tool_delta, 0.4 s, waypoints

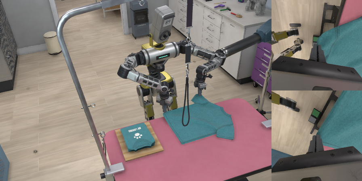R 113 1251 1526, 0 100 0, 86 0 -51, 2. L 391 1229 1669, 0 100 0, 17 0 -99, 3. Base. Camera 2189, -4 57 82, 100 8 0

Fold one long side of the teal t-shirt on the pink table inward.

R485515480500500531498 L503541470500500500498 B500500500
